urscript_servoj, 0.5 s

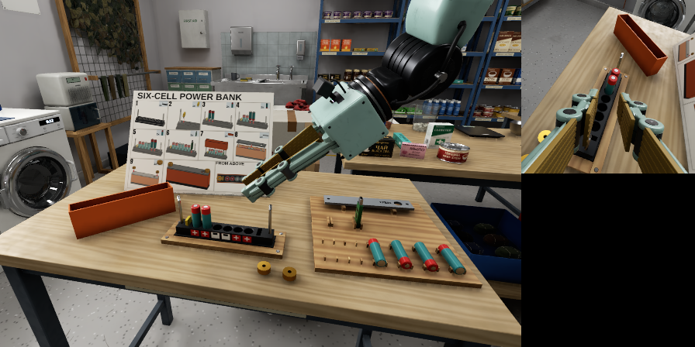R joints 60 51 111 96 46 -163, 649 -586 134, 76 11 -64, 21 -97 9, 30. Torso joints 223. Base. Camera 552 -119 363, 17 -90 -40, -98 -19 1
servoj([1.0434, 0.8910, 1.9364, 1.6749, 0.7959, -2.8429])
rq_move(212)
set_torso([0.223])
set_base([0.000, 0.000, 0.0000])

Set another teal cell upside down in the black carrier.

servoj([1.1832, 0.8996, 1.8091, 1.2032, 0.9763, -2.8494])
set_base([0.000, 0.000, -0.0001])
